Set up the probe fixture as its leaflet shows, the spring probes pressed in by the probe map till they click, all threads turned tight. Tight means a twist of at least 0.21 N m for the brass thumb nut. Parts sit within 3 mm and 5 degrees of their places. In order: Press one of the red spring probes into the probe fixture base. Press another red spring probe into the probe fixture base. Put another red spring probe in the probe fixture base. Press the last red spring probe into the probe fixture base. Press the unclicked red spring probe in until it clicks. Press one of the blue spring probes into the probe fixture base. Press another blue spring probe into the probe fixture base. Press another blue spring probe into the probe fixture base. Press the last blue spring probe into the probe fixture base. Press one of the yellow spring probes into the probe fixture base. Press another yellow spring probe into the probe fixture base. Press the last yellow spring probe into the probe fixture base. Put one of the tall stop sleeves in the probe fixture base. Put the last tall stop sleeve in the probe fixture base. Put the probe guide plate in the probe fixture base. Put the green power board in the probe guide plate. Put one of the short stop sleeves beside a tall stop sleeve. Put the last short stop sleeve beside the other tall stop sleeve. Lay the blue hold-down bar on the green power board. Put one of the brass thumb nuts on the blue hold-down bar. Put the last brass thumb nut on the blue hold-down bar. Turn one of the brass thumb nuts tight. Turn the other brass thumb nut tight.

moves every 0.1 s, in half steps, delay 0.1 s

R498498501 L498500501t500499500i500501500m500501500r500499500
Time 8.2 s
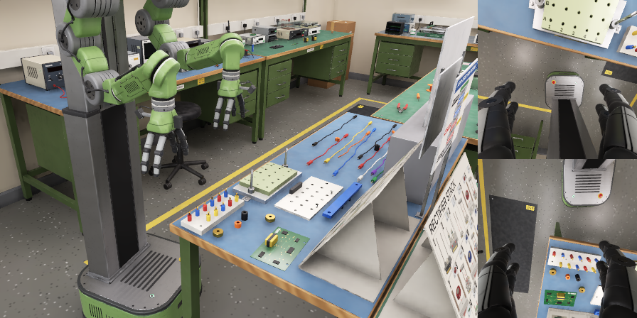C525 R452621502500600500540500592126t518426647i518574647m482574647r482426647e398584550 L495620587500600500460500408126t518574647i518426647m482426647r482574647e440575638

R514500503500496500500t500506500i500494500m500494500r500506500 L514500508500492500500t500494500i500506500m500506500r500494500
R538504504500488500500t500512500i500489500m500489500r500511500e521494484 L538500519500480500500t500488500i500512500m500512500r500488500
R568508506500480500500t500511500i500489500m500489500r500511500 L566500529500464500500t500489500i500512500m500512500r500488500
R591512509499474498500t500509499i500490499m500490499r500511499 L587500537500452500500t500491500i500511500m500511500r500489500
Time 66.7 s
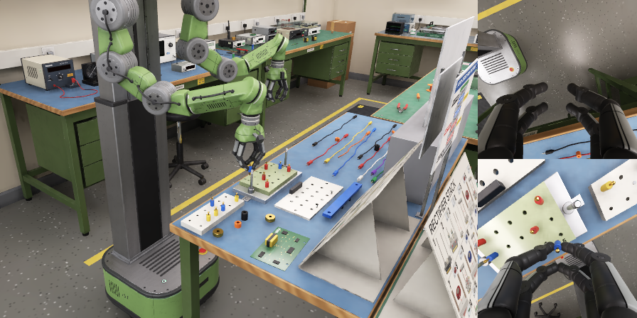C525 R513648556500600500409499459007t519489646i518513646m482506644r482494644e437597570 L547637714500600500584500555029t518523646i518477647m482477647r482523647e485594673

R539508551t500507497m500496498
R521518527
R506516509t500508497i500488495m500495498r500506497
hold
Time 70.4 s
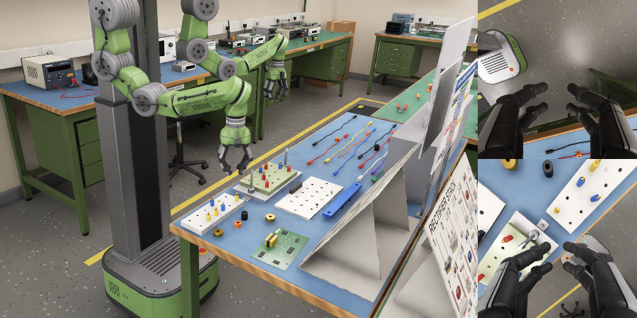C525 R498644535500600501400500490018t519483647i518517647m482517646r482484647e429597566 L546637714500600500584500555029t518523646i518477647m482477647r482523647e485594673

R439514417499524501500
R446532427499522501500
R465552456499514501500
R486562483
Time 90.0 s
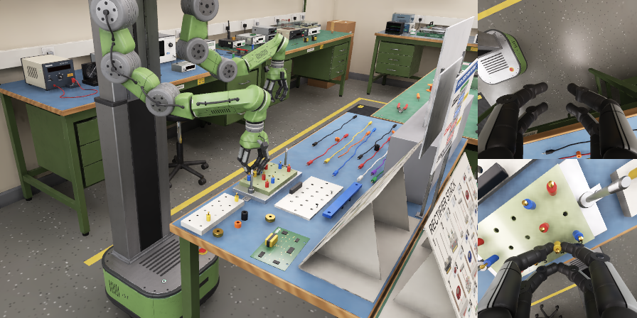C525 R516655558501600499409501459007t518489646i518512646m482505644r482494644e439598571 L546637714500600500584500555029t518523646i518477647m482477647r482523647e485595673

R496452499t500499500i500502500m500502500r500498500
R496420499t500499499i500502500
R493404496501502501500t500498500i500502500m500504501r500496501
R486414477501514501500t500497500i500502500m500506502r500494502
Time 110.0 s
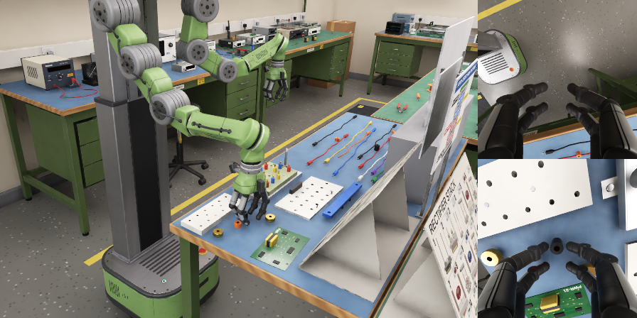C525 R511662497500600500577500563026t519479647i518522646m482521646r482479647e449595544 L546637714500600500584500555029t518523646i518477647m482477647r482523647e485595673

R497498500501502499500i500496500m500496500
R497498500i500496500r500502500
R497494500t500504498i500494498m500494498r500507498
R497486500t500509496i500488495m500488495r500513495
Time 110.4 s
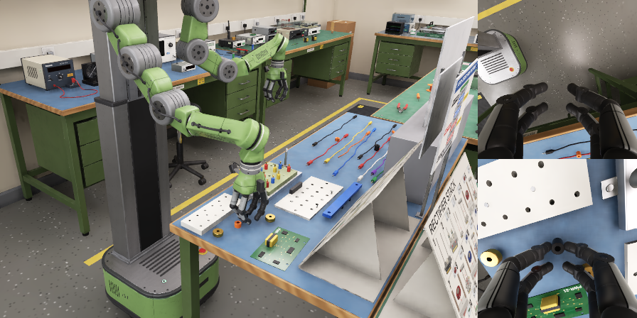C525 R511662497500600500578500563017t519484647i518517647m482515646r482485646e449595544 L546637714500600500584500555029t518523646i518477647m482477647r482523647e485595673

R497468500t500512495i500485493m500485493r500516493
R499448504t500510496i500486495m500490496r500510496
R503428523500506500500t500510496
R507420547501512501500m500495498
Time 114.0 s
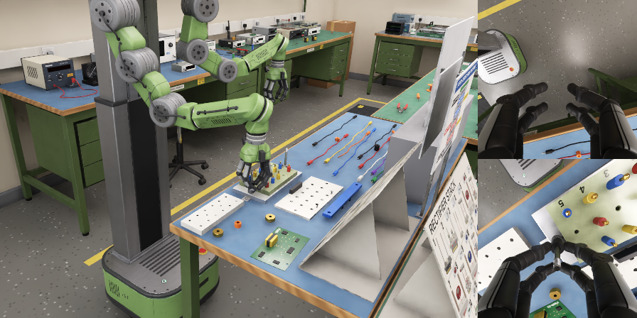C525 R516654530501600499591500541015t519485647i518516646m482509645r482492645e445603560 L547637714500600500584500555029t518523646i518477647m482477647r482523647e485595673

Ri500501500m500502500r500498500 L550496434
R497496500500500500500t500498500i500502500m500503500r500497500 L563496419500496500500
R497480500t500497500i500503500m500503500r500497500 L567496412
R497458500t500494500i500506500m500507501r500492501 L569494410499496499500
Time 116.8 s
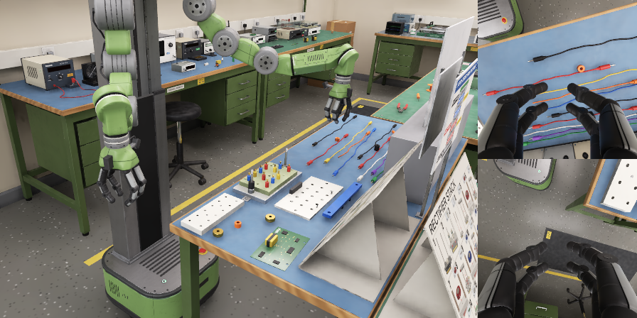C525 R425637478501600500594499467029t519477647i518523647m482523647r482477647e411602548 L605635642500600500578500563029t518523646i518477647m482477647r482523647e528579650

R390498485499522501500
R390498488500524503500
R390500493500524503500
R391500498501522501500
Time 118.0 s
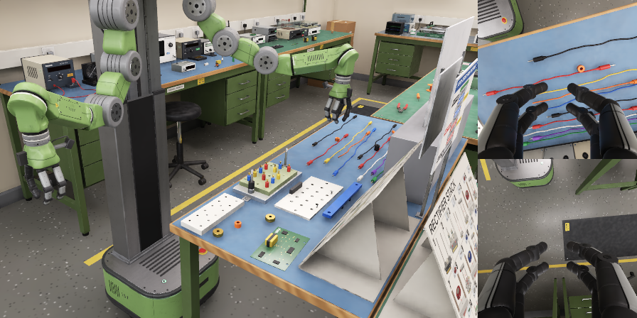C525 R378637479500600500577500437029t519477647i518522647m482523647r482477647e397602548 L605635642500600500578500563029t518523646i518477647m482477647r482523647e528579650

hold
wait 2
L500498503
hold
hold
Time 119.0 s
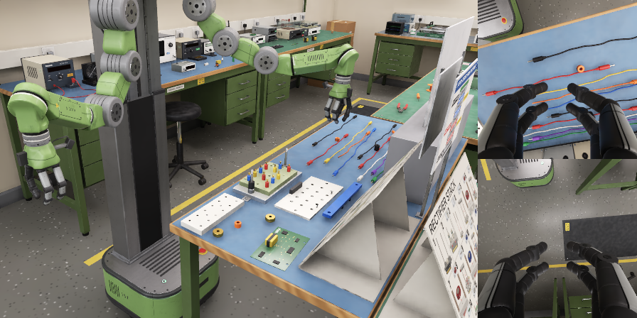C525 R378637479500600500577500437029t519477647i518522647m482523647r482477647e397602548 L605635642500600500578500563029t518523646i518477647m482477647r482523647e528579650

B522510500
B533515499
B542519499
B548522499
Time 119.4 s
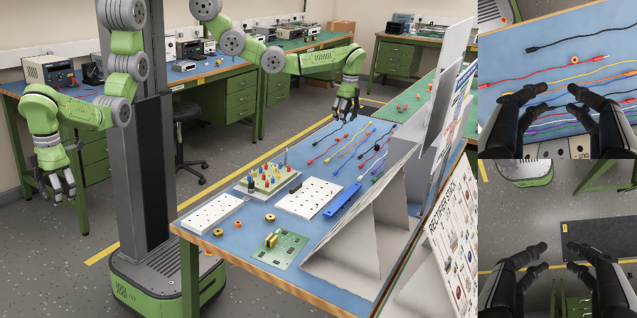C525 R387637477501600500577500436029t519477647i518522647m482523647r482477647e405602546 L615634640501600500578499563029t518523646i518477647m482477647r482523647e537579648

L506504500 B551523499
B551523499
B547521499
B541519499
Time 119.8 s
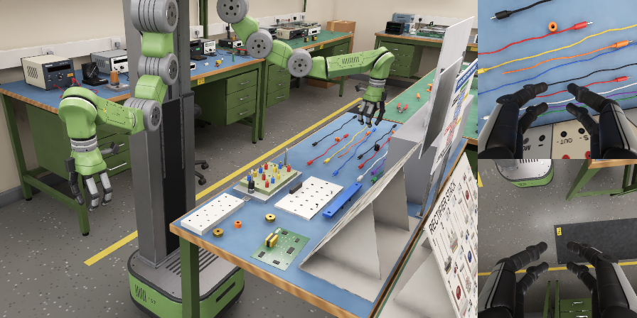C525 R412637472500600500577500436029t519477647i518522647m482523647r482477647e427602542 L639635634500600500578500563029t518523646i518477647m482477647r482523647e560579643

B533515499
B523510499
B511504500
hold
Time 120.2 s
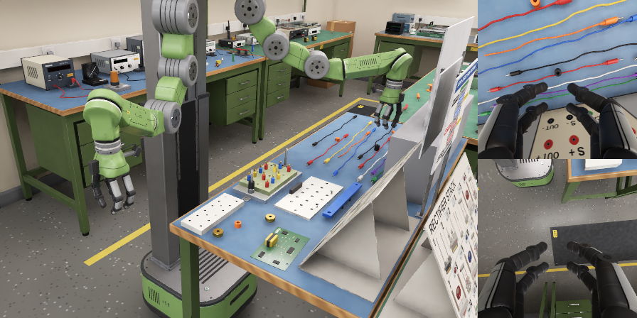C525 R425637470499600500577500436029t519477647i518523647m482523647r482477647e442602539 L653636631499600500578500563029t518523646i518477647m482477647r482523647e575579640

hold
hold
hold
hold
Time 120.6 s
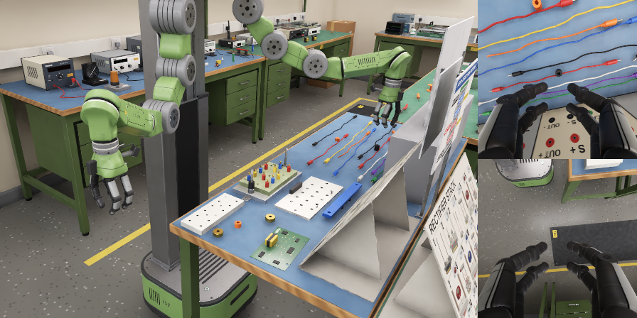C525 R423637470500600500577500436029t519477647i518522647m482523647r482477647e443602539 L651634631500600500578500563029t518523646i518477647m482477647r482523647e575579640

hold
hold
hold
hold
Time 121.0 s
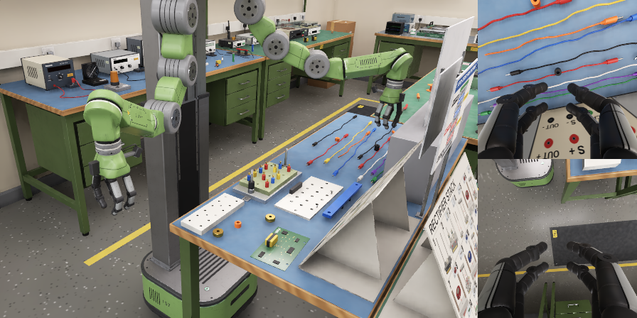C525 R424637469500600500577500436029t519477647i518522647m482523647r482477647e443602538 L652635631500600500578500563029t518523646i518477647m482477647r482523647e576579640

hold
L499524501
L499554501
L497578503
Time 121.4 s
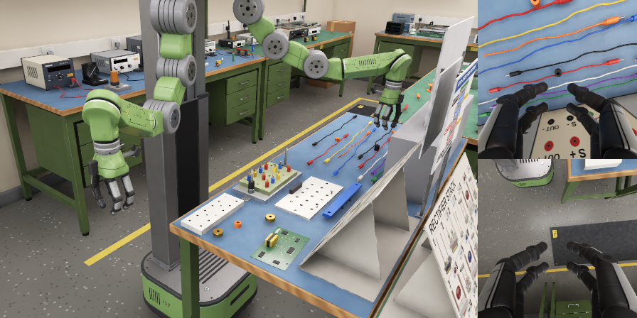C525 R424637469500600500577500436029t519477647i518522647m482523647r482477647e443602538 L652638631500600500578500563029t518523646i518477647m482477647r482523647e575580640

L496580504
L496566504499498499500
L496544501
L497520503
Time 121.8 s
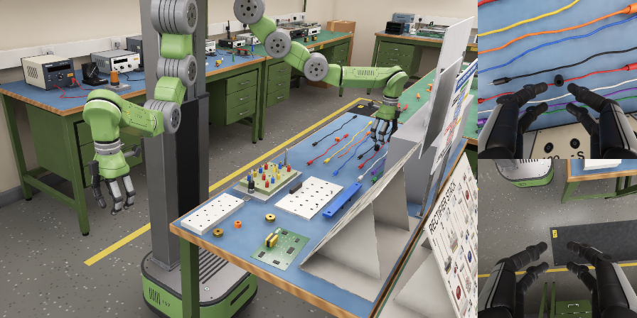C525 R424637469500600500577500436029t519477647i518522647m482523647r482477647e443602538 L651653632499600500578501563029t518523646i518477647m482477647r482523647e575582640

hold
hold
hold
L501516499
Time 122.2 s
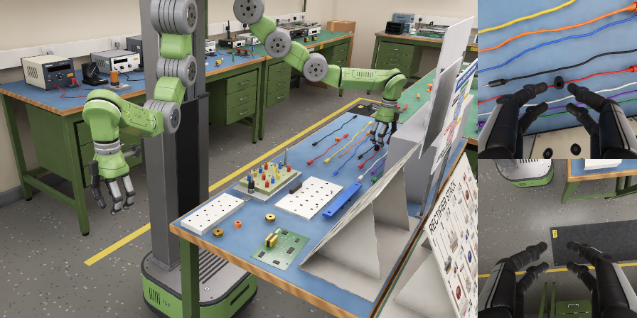C525 R424637469500600500577500436029t519477647i518522647m482523647r482477647e443602538 L651655632500600500578500563029t518523646i518477647m482477647r482523647e575583640

L504532499
L503534500
L501524501
L499512501
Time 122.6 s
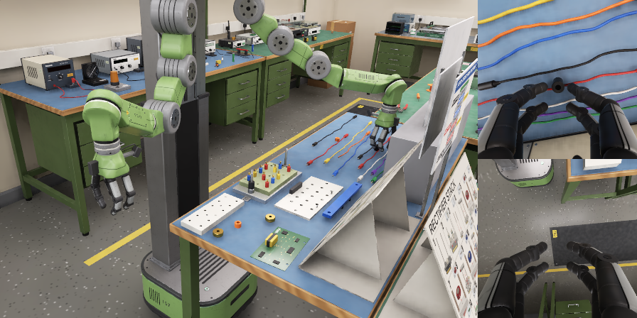C525 R424637469500600500577500436029t519477647i518522647m482523647r482477647e443602538 L652660631500600500578500563029t518523646i518477647m482477647r482523647e577580640

hold
hold
Lt500498500i500503500m500503500r500497500
L499498501500498500500t500496500i500505500m500505500r500495500
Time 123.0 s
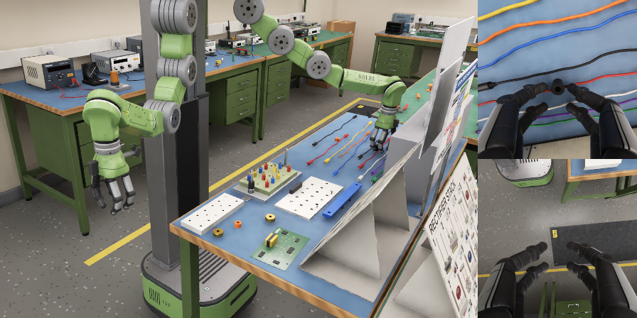C525 R424637469500600500577500436029t519477647i518522647m482523647r482477647e443602538 L652662631500600500577500563029t518523646i518477647m482477647r482523647e578580640

Lt500496500i500505500m500505500r500495500
L499498501500502500500t500496500i500505500m500505500r500494500
Lt500496500i500505500m500505500
Lt500499500i500503499m500503499r500497499
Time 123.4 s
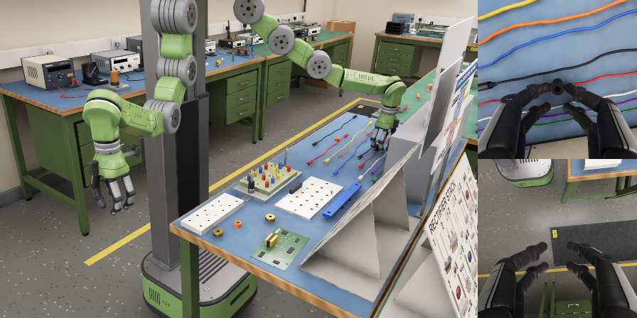C525 R424637469500600500577500436029t519477647i518522647m482523647r482477647e443602538 L652662631500600500578500563019t518518646i518483647m482483647r482517647e578580640

L497494500t500495498i500509497m500509497r500491497
L497486500t500490496i500515494m500514494r500486494
L492470497500498500500t500493498i500509497m500508497r500492497
L480460489500496500500t500493498i500509497m500504499r500496499
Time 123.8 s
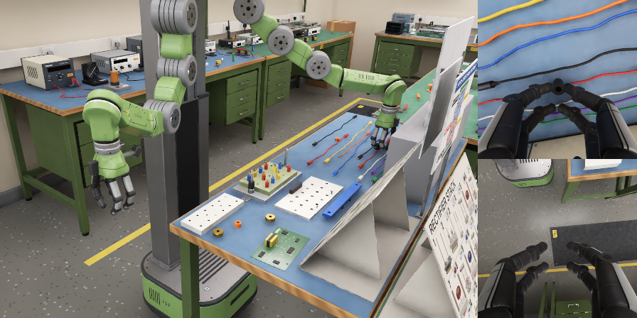C525 R424637469500600500577500436029t519477647i518522647m482523647r482477647e443602538 L652660631500600500578500563014t518516646i518485646m482493643r482507643e578580640

L451464467500488500500t500492497i500510496m500502499r500498499
L420474445500482500500i500512495m500504498r500496498
L404482435500478500500t500491497i500513495m500505498r500495498
L403482430500476500500t500489496i500515494m500507497r500493497
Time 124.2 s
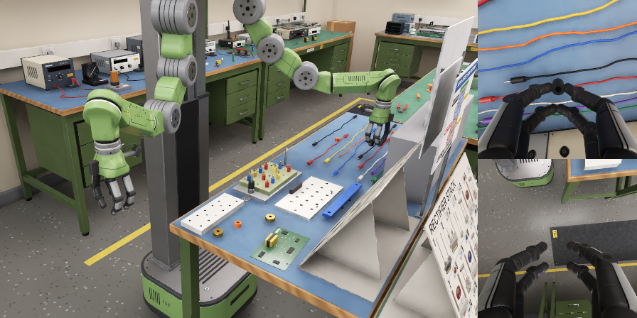C525 R424637469500600500577500436029t519477647i518522647m482523647r482477647e443602538 L641653623501600500571499570014t518516646i518485646m482493643r482506643e566590638

L404484432500476503500i500516494m500508497r500492497
L405484433500478503500i500515494m500507497r500493497
L405484433500478503500t500490497i500514495m500506498r500494498
L405484433500476503500t500491497i500513496m500504499r500496499
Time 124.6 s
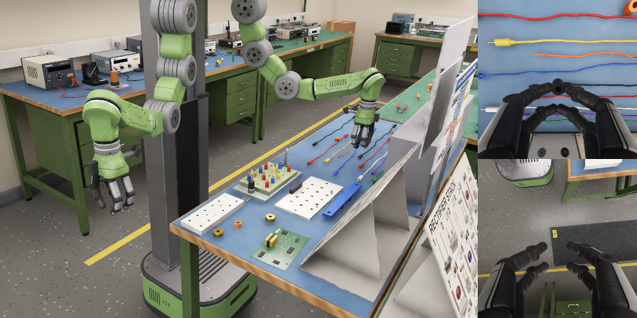C525 R424637469500600500577500436029t519477647i518522647m482523647r482477647e443602538 L621650609502600500559499581014t518515646i518485646m482494643r482506643e550600634

L405484433499476504500t500492497i500512496m500503499r500497499
L404484435497476503500t500494497i500510496m500501499r500499499
L401482437499476501500t500495498i500508497m500499500r500501500
L398480443500478503500t500497499i500506498m500497501r500503501
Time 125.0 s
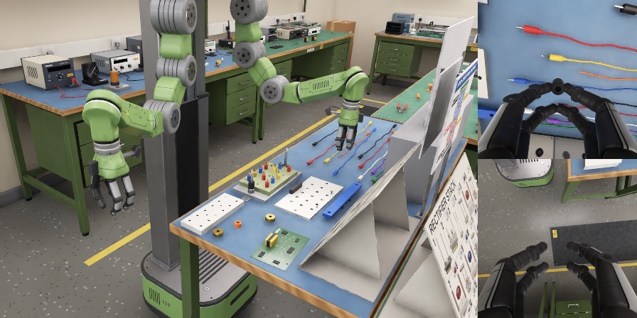C525 R424637469500600500577500436029t519477647i518522647m482523647r482477647e443602538 L601646595501600500544500590014t519516646i518485647m482493644r482507644e538604632

L396480452500478503500t500495499m500499501r500501501
Re500502500 L394480459500476503500t500493498i500509497m500502500r500498500e448494510
L390478466500476503500
L390476468500478503500t500495498i500507498m500501500r500499500
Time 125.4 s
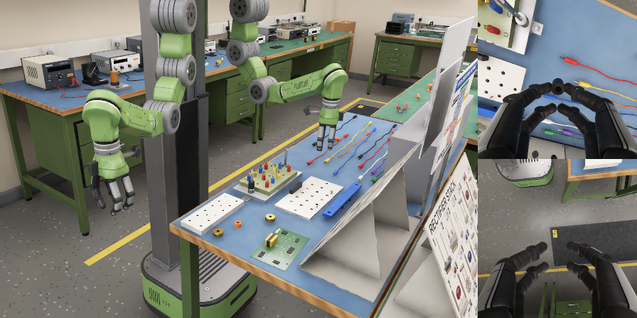C525 R424637469500600500577500436029t519477647i518522647m482523647r482477647e443602538 L580641585501600500528499596014t519516647i518485647m482492644r482507644e526605633

L394480473499478501500t500496498i500505498m500498500r500502500
L404480474499480501500t500497499i500504499m500497501r500503501
L425486481500484503500t500498499i500503499m500496501r500504501
L451490487500490503500t500497499i500504499m500498501r500502501
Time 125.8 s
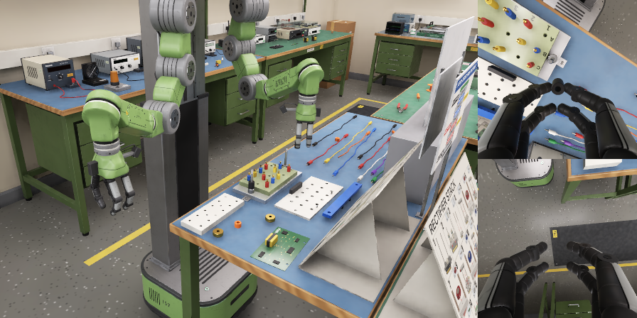C525 R424637469500600500577500436029t519477647i518522647m482523647r482477647e443602538 L559637579501600500514500599015t519516647i518484647m482491645r482509645e517603637

L476496496t500496499i500506498
L492498500t500495498i500507497m500503499r500498499
Li500508497r500497498
Lt500495498r500497499
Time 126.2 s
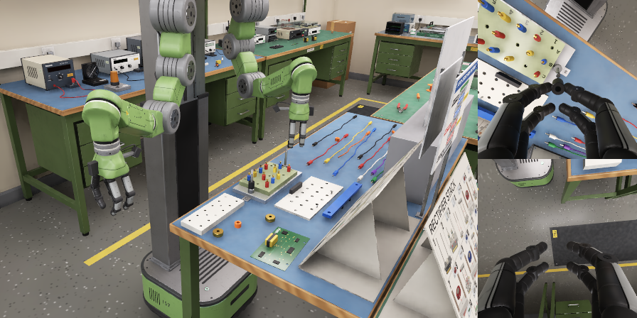C525 R424637469500600500577500436029t519477647i518522647m482523647r482477647e443602538 L554636577501600500511500599015t519516647i518485647m482490645r482510645e515602638

hold
Lt500493498i500509497m500502499r500497499
L500500503
Lt500494498i500508497r500499499
Lt500496499i500506499m500499501r500502501
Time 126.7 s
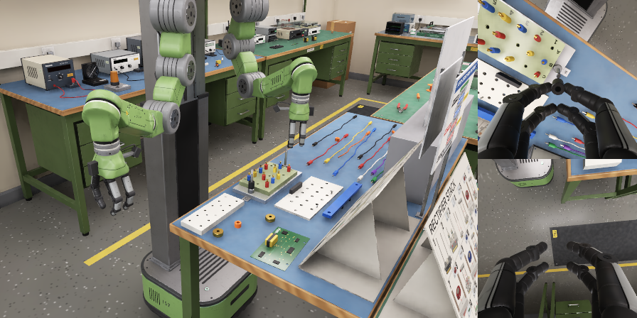C525 R424637469500600500577500436029t519477647i518522647m482523647r482477647e443602538 L554636577500600500511500599014t519515646i518485647m482492644r482507644e515602638

L500500503
Lm500498501r500502501
L500500503500498500500t500497499i500505498m500498501r500502501
L494500503t500498499i500504499m500497501r500503501
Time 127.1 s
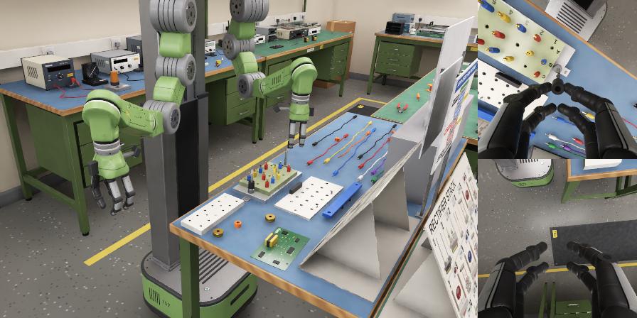C525 R424637469500600500577500436029t519477647i518522647m482523647r482477647e443602538 L554636577500600500511500599015t519516647i518484647m482491645r482508645e515602638

L483500506501500499500i500503499
L480500506m500498501r500503501
L487502504
L497506503m500499500e497498503
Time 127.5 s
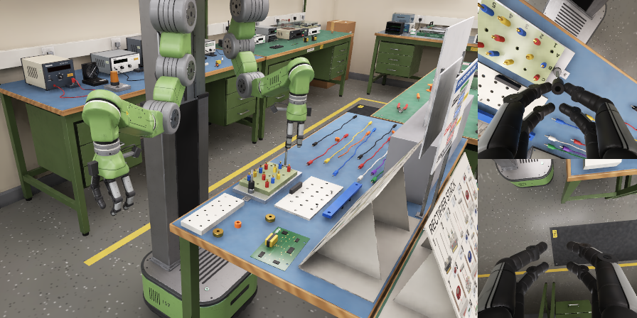C525 R424637469500600500577500436029t519477647i518522647m482523647r482477647e443602538 L552636578501600501510499599016t519516647i518484647m482489646r482511645e514602639

L500508503e497498503
L500518503e497502506
L500538503i500504499r500499500e496512507
L500556503t500497499i500505498m500501499r500498499e494520508
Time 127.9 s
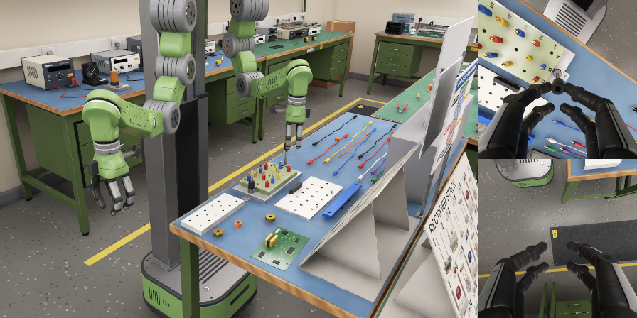C525 R424637469500600500577500436029t519477647i518522647m482523647r482477647e443602538 L551638578501600501510499599016t519516647i518484647m482488646r482512646e514602640

L500564503i500506498m500502499
L500556503
L499540501t500496499m500502500r500498500
L499524501i500507498
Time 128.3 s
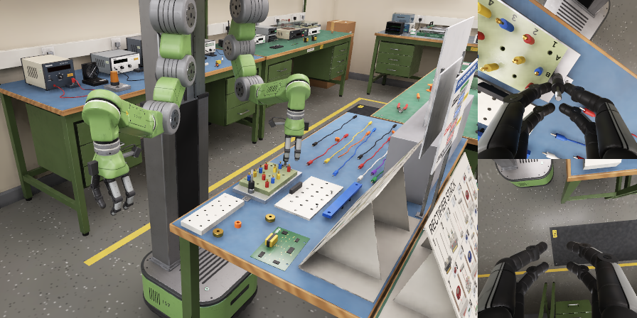C525 R424637469500600500577500436029t519477647i518522647m482523647r482477647e443602538 L551651578501600501510499599015t519516647i518484647m482489645r482511645e513606642

Lr500498500
Li500506498r500499500
Lt500497499i500504499m500499500r500501500
Li501503499m500498500r500502500
Lt500499499i500502499m500499500r500501500
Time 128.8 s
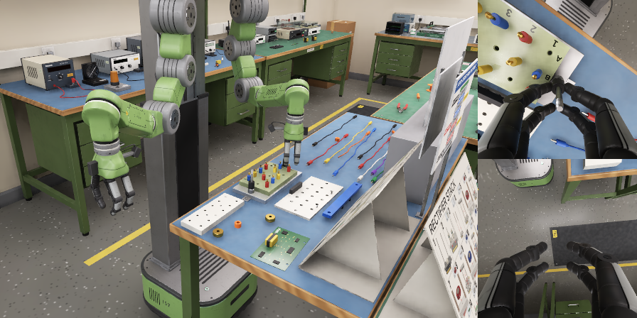C525 R424637469500600500577500436029t519477647i518522647m482523647r482477647e443602538 L551654578501600501510499599015t519516647i518485647m482490645r482510645e512607642

L500500503500498500500t500500501i500501500m500501500r500499500
Lt500501500i500499500m500501500r500499500
L500500503500500500500t500502500i500499500m500499500r500501500
L500488503t500502500i500498500m500497500r500503500
L500466503t500503500i500497500m500496500r500504500
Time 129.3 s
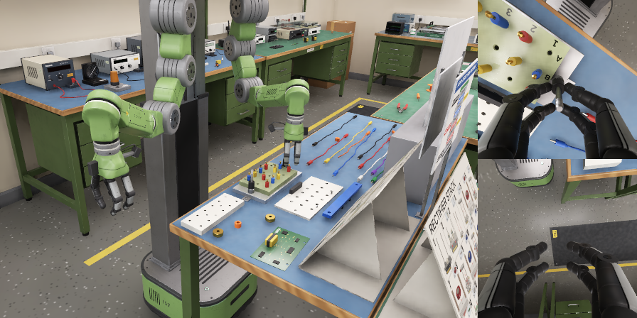C525 R424637469500600500577500436029t519477647i518522647m482523647r482477647e443602538 L551654578501600501510499600018t519518647i518483647m482490645r482509645e513608642

L500448503t500504500i500495500m500491501r500509501
L500440503m500491501r500509501
L500440500500504500500t500501500
L499446496500510500500r500504500e506462489
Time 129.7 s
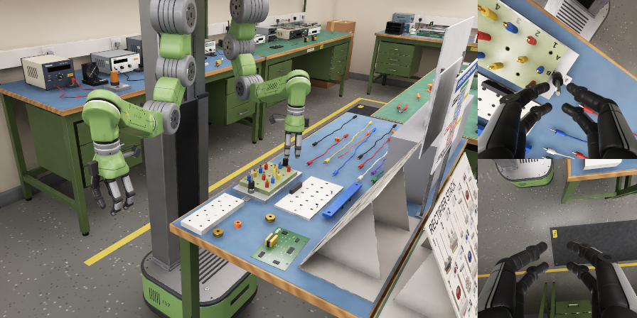C525 R424637469500600500577500436029t519477647i518522647m482523647r482477647e443602538 L551645578501600501510499600026t519522647i518479647m482482646r482517646e513604641

L499466487501526501500i500500499r500502500
Re500500500 L502492476501548501500e509474483
L502514467500560500500e510490479
L502518465499564501500e510496476
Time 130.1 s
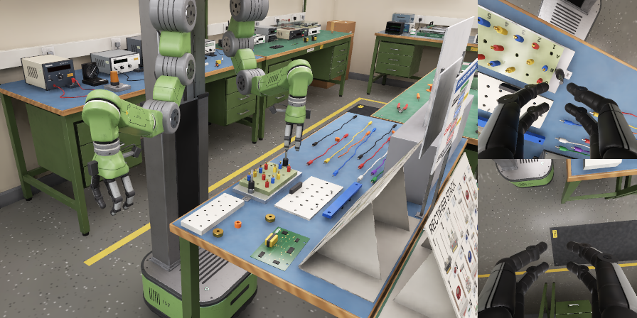C525 R424637469500600500577500436029t519477647i518522647m482523647r482477647e443602538 L551638575501600501529499596026t519521647i518479647m482479646r482521646e515598638

L502518465499566501500e510500476
L500518466499566501500e510498476
L500520466499566499500e510498476
L502518465497564500500e509498475
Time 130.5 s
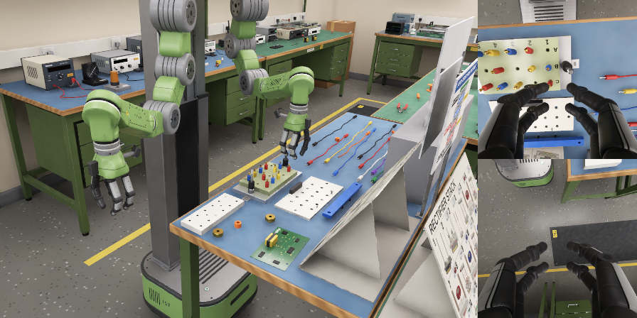C525 R424637469500600500577500436029t519477647i518522647m482523647r482477647e443602538 L552642567500600501570499572026t519521647i518479646m482479646r482521646e517597633

L500518463499564501500e510498473
L500518466499566501500e510496473
L500518466499566499500e509496475
L500518466497564500500e507500473
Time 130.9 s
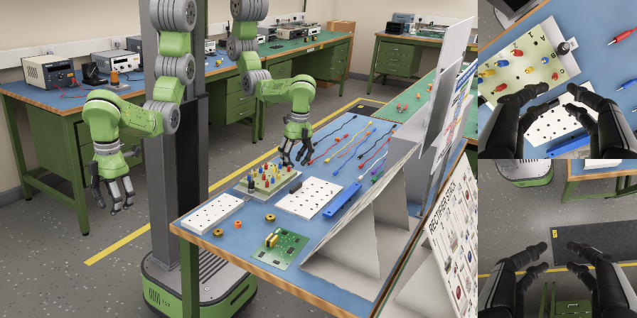C525 R424637469500600500577500436029t519477647i518522647m482523647r482477647e443602538 L552647559500600501595500532026t519521647i518479646m482479646r482521646e519596627

L500518466497564500500
L502518465497564500500
L502518465499566499500
L500518466500566500500
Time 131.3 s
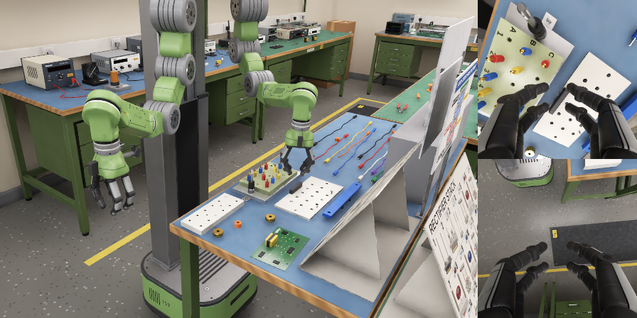C525 R424637469500600500577500436029t519477647i518522647m482523647r482477647e443602538 L552651551500600501599500485026t519521647i518479646m482479646r482521646e521596621

L500516469500558500500
L500512475497546500500
L500508486497530500500
L499502496497514500500
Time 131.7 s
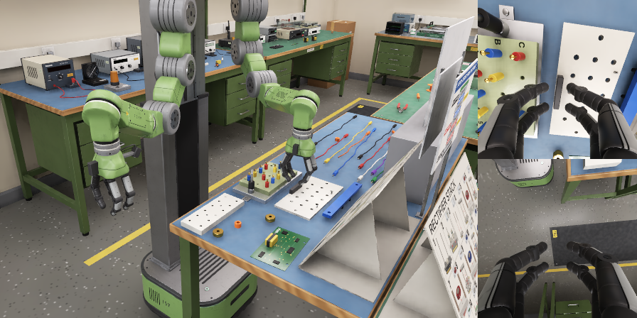C525 R424637469500600500577500436029t519477647i518522647m482523647r482477647e443602538 L552654544500600501584500446026t519521647i518479646m482479646r482521646e523594615

hold
hold
hold
L501516501t500498499i500501500m500501500r500499500
